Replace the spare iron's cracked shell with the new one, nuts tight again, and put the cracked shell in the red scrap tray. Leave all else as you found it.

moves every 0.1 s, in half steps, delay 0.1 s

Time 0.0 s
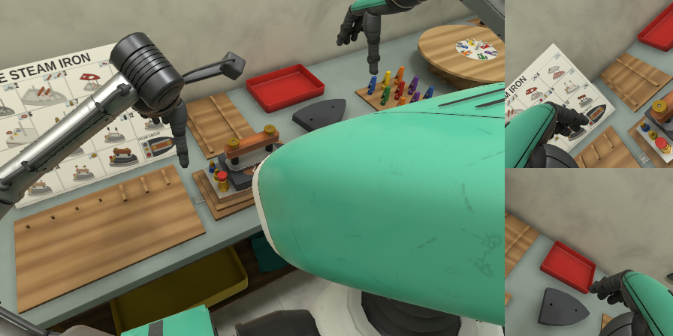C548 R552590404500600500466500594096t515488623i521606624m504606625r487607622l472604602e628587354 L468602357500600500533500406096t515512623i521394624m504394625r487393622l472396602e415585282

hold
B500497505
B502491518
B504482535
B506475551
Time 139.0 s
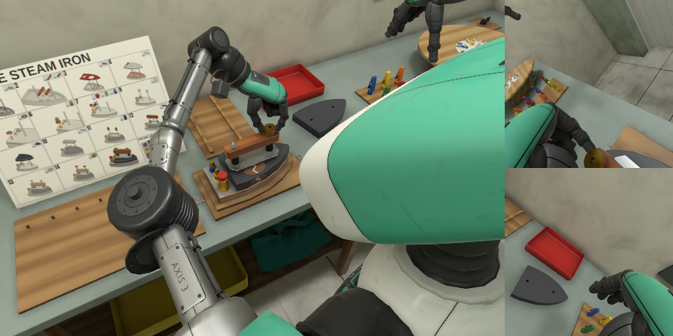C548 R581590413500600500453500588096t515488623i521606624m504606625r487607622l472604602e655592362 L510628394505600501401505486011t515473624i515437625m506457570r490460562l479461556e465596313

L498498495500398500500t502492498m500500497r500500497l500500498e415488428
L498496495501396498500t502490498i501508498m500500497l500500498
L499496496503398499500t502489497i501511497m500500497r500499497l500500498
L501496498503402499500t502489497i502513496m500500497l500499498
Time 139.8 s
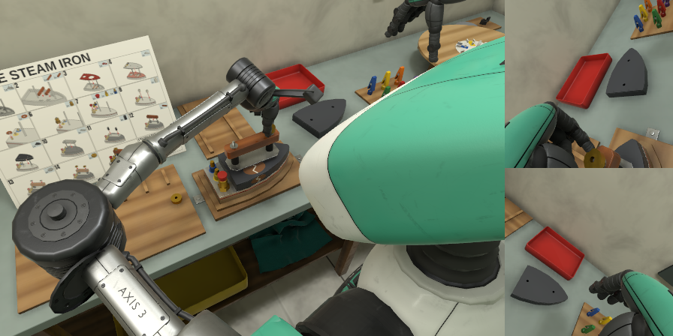C548 R581590413500600500453500588096t515488623i521606624m504606625r487607622l472604602e655592362 L510628393500600505508505400009t515470624i515436625m507456563r490458556l478459551e453583301

L500496500502388501500r500498499e563462551
L500494500499386502500
L500494500499386502500
L501494498499386502500e599496562
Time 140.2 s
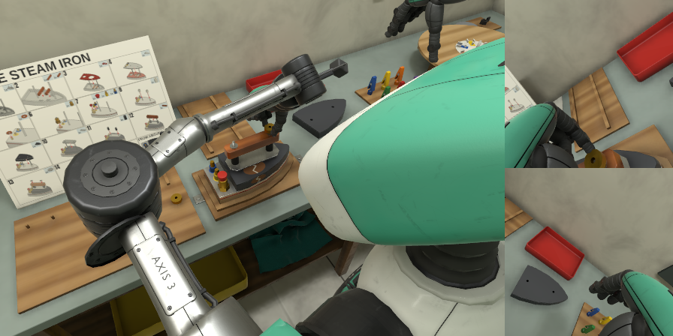C548 R581590413500600500453500588096t515488623i521606624m504606625r487607622l472604602e655592362 L509628393497600504570505429010t515471624i515437625m507455563r490457556l478459551e467578312

L503494499499390502500t502485496i502514495e608496556
L503492499499402504500
L503490499499422502500e584506533
L501492498497454501500e552502516
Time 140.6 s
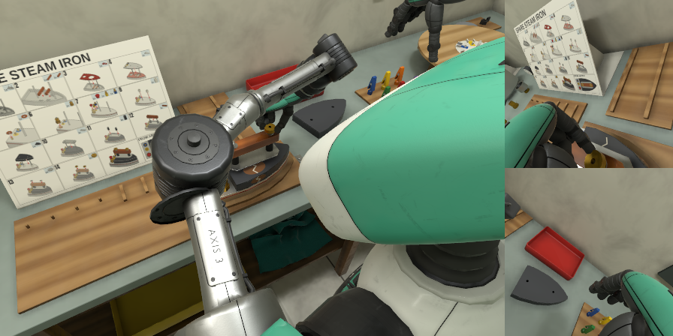C548 R581590413500600500453500588096t515488623i521606624m504606625r487607622l472604602e655592362 L510627393495600501599505490010t514471624i515437625m507455563r490457556l478459551e486579321

L501492498499482502500
hold
L501494498500500500500
hold
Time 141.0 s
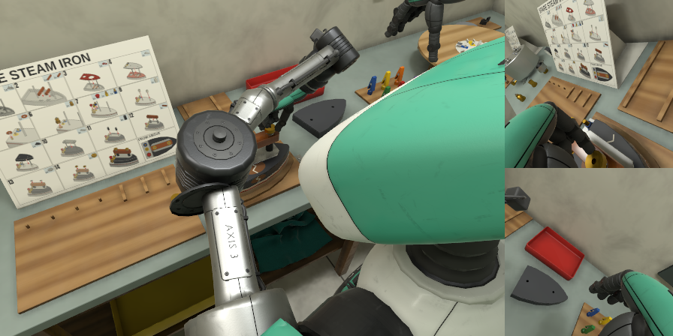C548 R581590413500600500453500588096t515488623i521606624m504606625r487607622l472604602e655592362 L510627393494600500600506498010t514471624i515437625m507455563r490457556l478459551e489579322

Lt503488497i502510497
Lt501496499i501504499
Lt500501500i500499500
Lt500501500
Lt500502500i500498500
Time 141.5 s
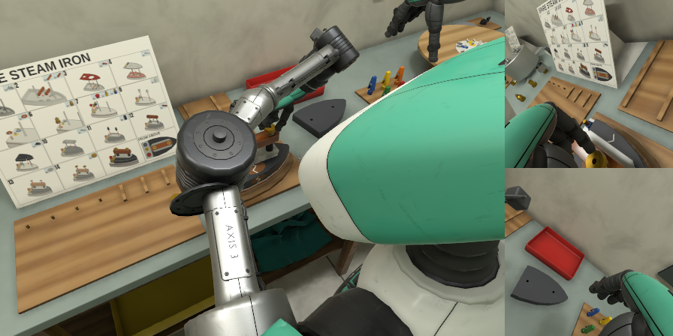C548 R581590413500600500453500588096t515488623i521606624m504606625r487607622l472604602e655592362 L510626393494600500600506498012t514473624i515436625m507455563r490457556l478459551e489579322

Lt500502500i500498500
Lt500504500i500495500m500500502r500501501l500501501
Lm500501506r500500503l501502503
Lt501503500i500496500m500502507r500502506l500502505
Lm500501507r500501503
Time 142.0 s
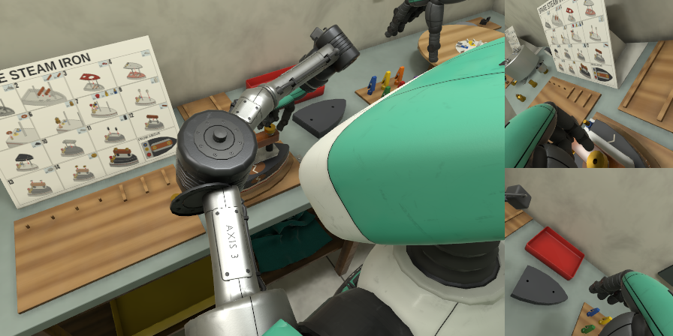C548 R581590413500600500453500588096t515488623i521606624m504606625r487607622l472604602e655592362 L510627393494600500600506498018t514476624i515431625m507456566r490457558l479460553e489579322

L500500500500508500500m500500506r500502505l500500502
L498498499500548500500r500501505l501500502
L498498499500592500500
L497498497502618501500e386480444
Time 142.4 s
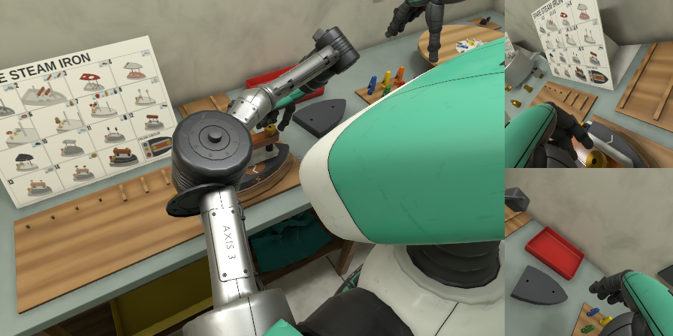C548 R581590413500600500453500588096t515488623i521606624m504606625r487607622l472604602e655592362 L510627393494600501594506466019t515477624i515429625m507457573r490460565l479461557e480577319

L497498497501622498500l500500502
L497498497501624498500e393504429
L498500499500622500500l500500502
L500500500500616500500
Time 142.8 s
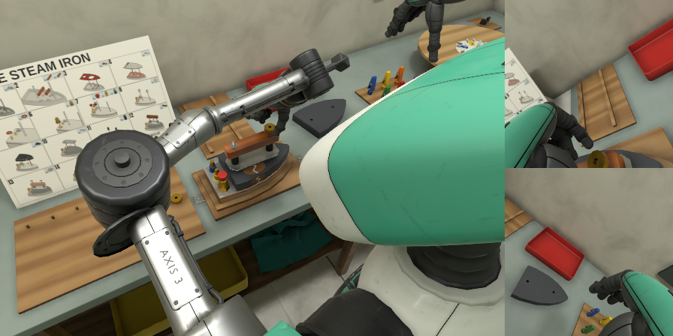C548 R581590413500600500453500588096t515488623i521606624m504606625r487607622l472604602e655592362 L509627392497600504544505410019t515477624i515429625m507457574r490460566l479461559e459578305

L500498500501610498500m500500501e443534451
L497498501501604498500
L497498503501600498500
L499502502501596498500
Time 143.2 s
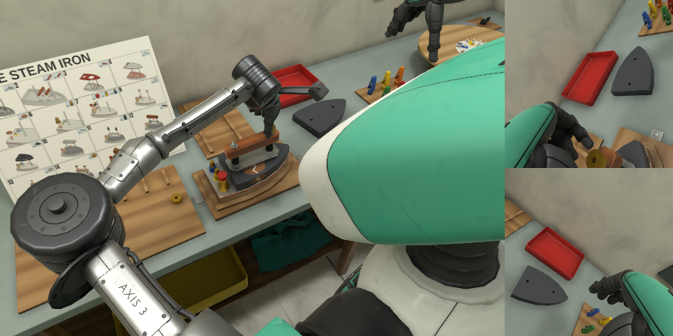C548 R581590413500600500453500588096t515488623i521606624m504606625r487607622l472604602e655592362 L510626392500600505461504408019t515477624i515429625m507457574r490460566l479461560e451586299

L499502504501596498500e512546521
L499500502499598497500
L501500503499602497500e554528557
L502500501499608497500
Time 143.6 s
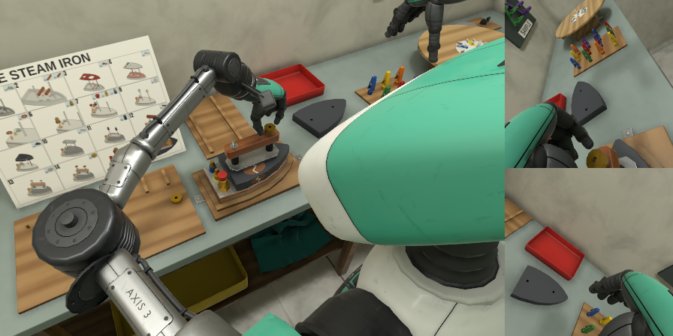C548 R581590413500600500453500588096t515488623i521606624m504606625r487607622l472604602e655592362 L510626393504600503416505447019t515477624i515429625m507457574r490460566l479461560e456594306

L502500501501592498500
L504500499501552498500
hold
hold
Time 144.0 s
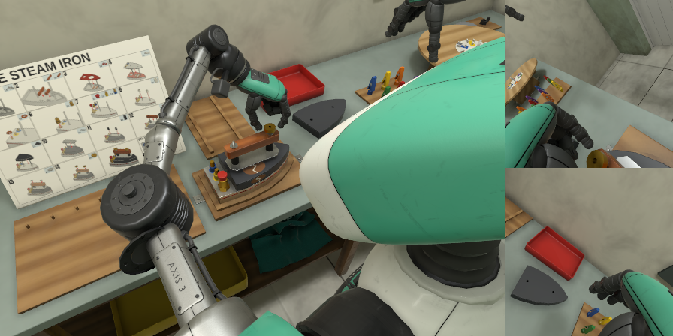C548 R581590413500600500453500588096t515488623i521606624m504606625r487607622l472604602e655592362 L510626393506600501400506495019t515477624i515429625m507457574r490460566l479461560e468595315

hold
hold
L500504500497500503500e503492499
L500506500t500498500i500502500e503488503
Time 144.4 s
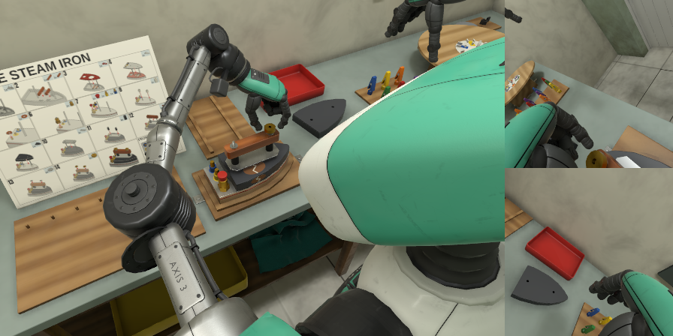C548 R581590413500600500453500588096t515488623i521606624m504606625r487607622l472604602e655592362 L510627393506600501400506495019t515477624i515429625m507457574r490460566l479461560e468594315

L500504500t500493500i500507500
Lt500489500i500511500
Lt500497500i500504500
Lt500496499i500504499m500500499r500500499l500500499
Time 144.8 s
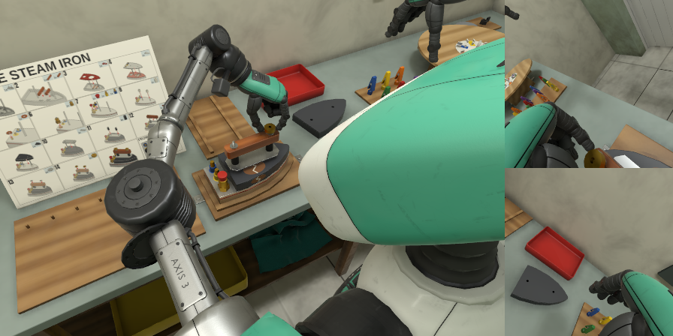C548 R581590413500600500453500588096t515488623i521606624m504606625r487607622l472604602e655592362 L510627393505600500400505495010t515471624i515435626m507457574r490460566l479461560e468593315

L500500500t501490497i502510497m500500497r500500497l501500497
Lt501484495i502515495
Lm500500497r500500497
Lt501484496i502516495m500500497r500500497l501500498
Lm500500497l501500498
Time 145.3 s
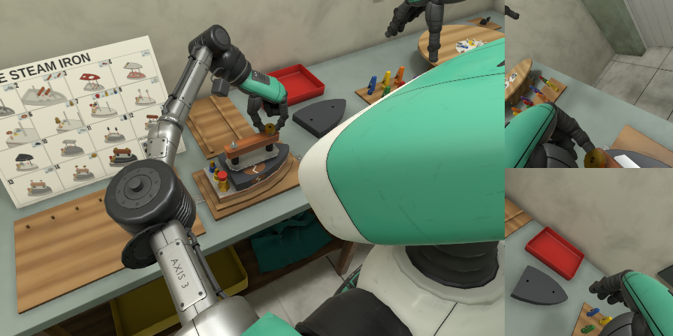C548 R581590413500600500453500588096t515488623i521606624m504606625r487607622l472604602e655592362 L510628393505600500400505495009t515470624i515436625m507456571r490460562l479461556e468593315

Lm500500497r500500497l500500498
L500498500500492500500t502484495m500500497r500500497l500500498
L498496499499456502500
L498494499499418502500m500500497r500499497l500499498
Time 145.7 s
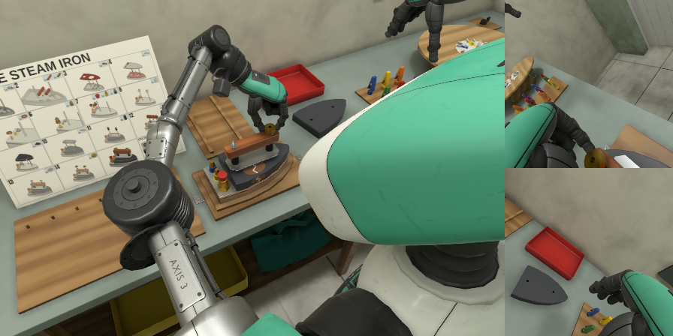C548 R581590413500600500453500588096t515488623i521606624m504606625r487607622l472604602e655592362 L510627393504600500401504483009t515470624i515437625m507456567r490460559l479461554e464593313

L498494499502398501500e420476430
L498494499503396499500m500500497e440444435
L498494499503398499500m500499498r499499499l500499499
L500494500503404499500e487418464
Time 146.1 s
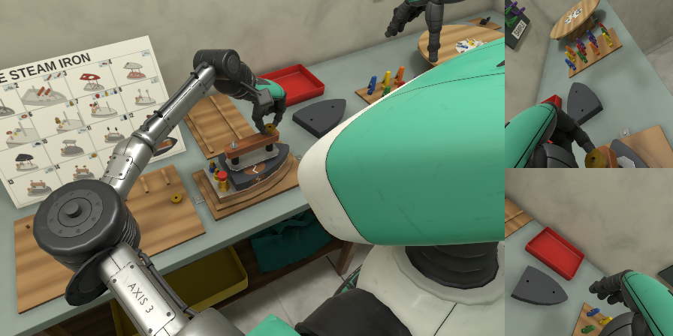C548 R581590413500600500453500588096t515488623i521606624m504606625r487607622l472604602e655591362 L510627393502600503444504417009t516470624i515436625m507456563r490459557l478459552e452584300

L500494500503408499500
L501496498501408498500t500484495m500499499r500498499l500499499
L502498501500406500500
L502498501500400500500
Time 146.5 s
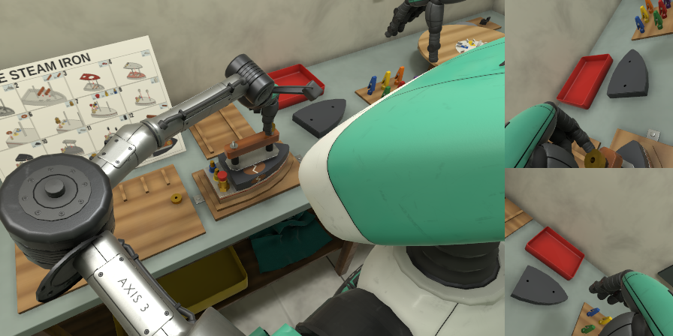C548 R581590413500600500453500588096t515488623i521606624m504606625r487607622l472604602e655592362 L509627393501600504497504400009t515470624i515437625m507455563r490457556l478458551e456570299

L502498501500390500500
L500498500500384500500
L499498502499380502500e590508569
L501498503499388502500e578550574
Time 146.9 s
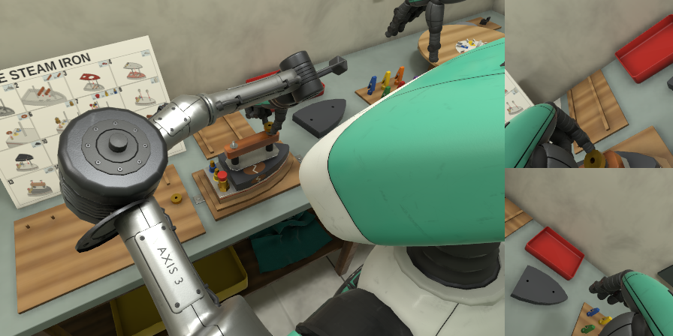C548 R581590413500600500453500588096t515488623i521606624m504606625r487607622l472604602e655592362 L509627393498600504570504428010t514471624i515437625m507455562r490457556l478458551e471565310

L502500501497404501500e568562561
L499500497497432501500
L499500496497464501500
hold
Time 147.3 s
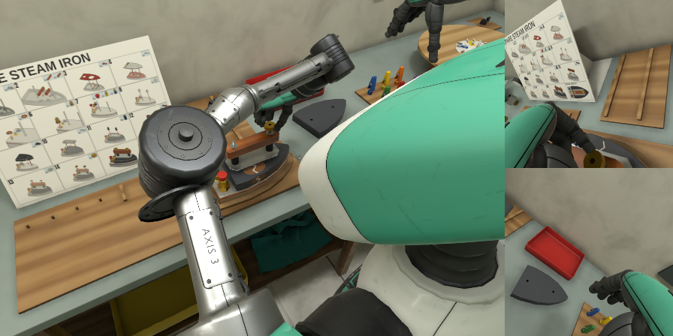C548 R581590413500600500453500588096t515488623i521606624m504606625r487607622l472604602e654592362 L509626393496600503595505470010t514471624i515437625m507455562r490457556l478458551e481574318

hold
hold
L500482500
L496466499498502499500t503483495
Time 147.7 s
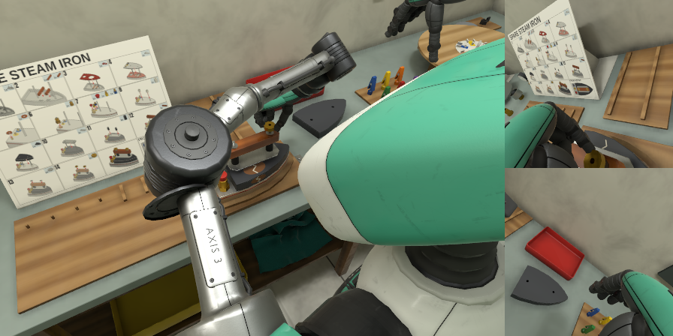C548 R581590413500600500453500588096t515488623i521606624m504606625r487607622l472604602e654592362 L509624393496600502596505471010t514471624i515437625m507455562r490457556l478458551e482573318

L479462488500508500500
L455472476500514500500
L430484465500522500500
L409494458500528500500
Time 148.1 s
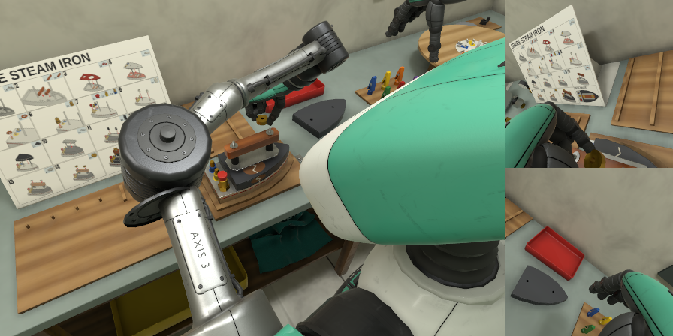C548 R581590413500600500453500588096t515488623i521606624m504606625r487607622l472604602e655592362 L501619389496600502593505462010t515471624i515437625m507455562r490457556l478458551e472570312

L400498453500530500500e395496417
L401502451498532499500e404500410
L404512452498532499500e414508407
L406528455499532502500e423522406
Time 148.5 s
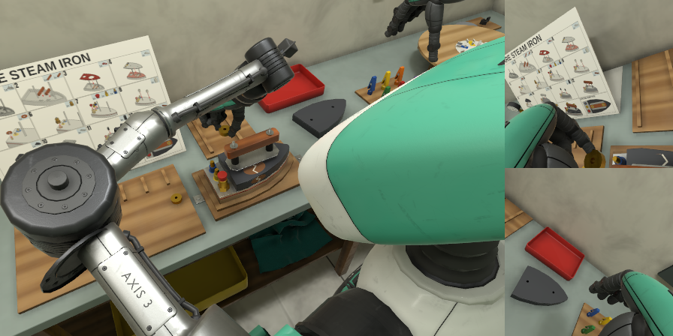C548 R581590413500600500453500588096t515488623i521606624m504606625r487607622l472604602e655592362 L478621378497600503580504440010t515471624i515437625m507455562r490457556l478458551e451571294

L409542456499532502500e433528405
L415556458498530499500
L418562461500530500500
L420566462500530500500
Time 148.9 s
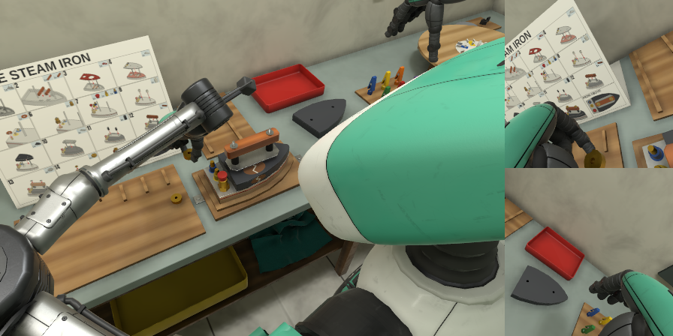C548 R581590413500600500453500588096t515488623i521606624m504606625r487607622l472604602e655592362 L463631371497600503567504426010t515471624i515437625m507455562r490457556l478458551e439578275

L422566462499532502500
L424564463499530502500e478536416
L440560471500522500500e487528439
L460554480500514500500e493524464
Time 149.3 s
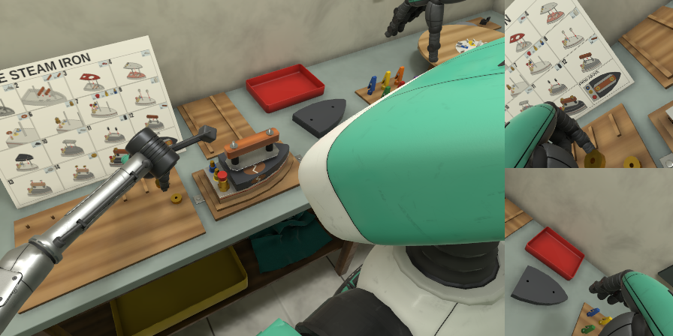C548 R581590413500600500453500588096t515488623i521606624m504606625r487607622l472604602e655592362 L448644364497600503550504414010t515471624i515437625m507455562r490457556l478458551e434586260

L481552489500508500500e496520482
L491550495
L498546499
L500542500
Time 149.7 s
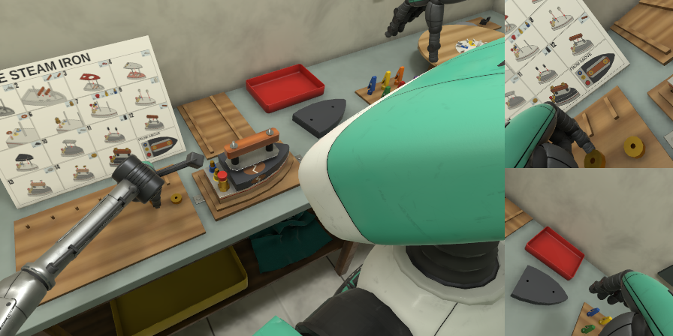C548 R581590413500600500453500588096t515488623i521606624m504606625r487607622l472604602e655592362 L445656362497600503547504412010t515471624i515437625m507455562r490457556l478458551e434590258

L500528500
L500516500
L502510501
L502508501
